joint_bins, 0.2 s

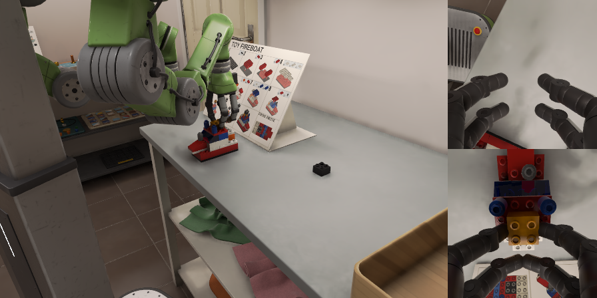R joints -19 -27 71 70 119 150 69, 421 -75 96, 1 1 -100, 37 93 2, 26, tips 18 -19 146, 18 22 146, -18 6 141, -18 -5 142. L joints -14 -32 69 75 121 147 -35, 409 116 76, 0 0 -100, 99 17 0, 30, tips 19 23 146, 18 -23 146, -18 -22 146, -18 23 146. Torso joints 715. Base. Camera -314 -684 469, 69 58 -44, 61 -79 -7

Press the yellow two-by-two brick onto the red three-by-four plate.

128 127 133 126 125 132 125 53 128 121 130 128 138 130 128 133 130 128 123 130 128 127 128 129 128 128 128 62 128 128 128 128 128 128 128 128 128 128 128 128 128 128 128 128
